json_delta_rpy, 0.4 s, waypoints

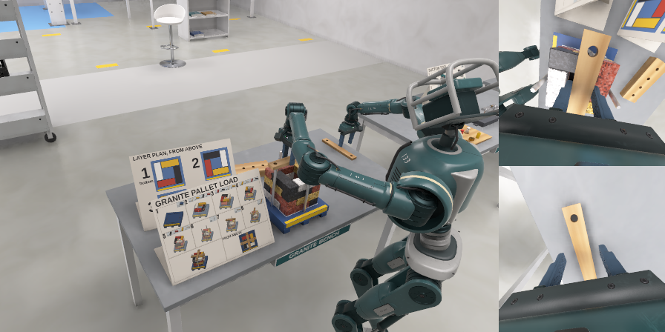R 456 -590 65, 2 -1 -100, 45 90 0, 62. L 527 47 270, 1 1 -100, 90 -44 0, 35. Base. Camera 91 1178 1034, 39 -73 -56, -86 -50 5

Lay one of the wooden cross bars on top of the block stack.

{"right": {"position": {"x": -0.1, "y": 0.0, "z": 0.1}}, "left": {"position": {"x": -3.5, "y": -6.3, "z": -7.5}, "rotation": {"roll": -0.5, "pitch": 0.0, "yaw": -0.5}, "grip": 0.00}, "base": {"forward": -0.1, "left": 0.2, "turn_left": 0.0}}
